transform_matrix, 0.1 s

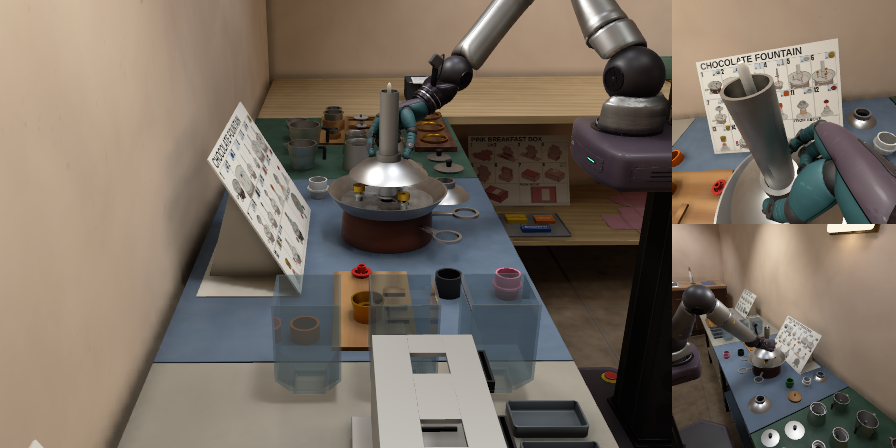R 546 -10 191, 19 69 -70, 96 -28 -2, 38, tips 15 10 125, 14 82 125, 6 44 64, -10 42 57, -22 41 52. Base. Camera 675 1438 642, -1 -92 -39, -100 2 -1
matrix: 0.206 0.960 0.189 0.546 0.671 -0.279 0.687 -0.010 0.712 -0.015 -0.702 0.191; gripper: 0.038; thumb: 0.015 0.010 0.125; index: 0.014 0.082 0.125; middle: 0.006 0.044 0.064; ring: -0.010 0.042 0.057; little: -0.022 0.041 0.052
base: 0.000 0.000 0.000

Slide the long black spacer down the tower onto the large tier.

matrix: 0.207 0.960 0.188 0.546 0.671 -0.279 0.687 -0.010 0.712 -0.016 -0.702 0.191; gripper: 0.040; thumb: 0.015 0.009 0.125; index: 0.014 0.085 0.125; middle: 0.006 0.043 0.071; ring: -0.010 0.041 0.062; little: -0.021 0.040 0.057
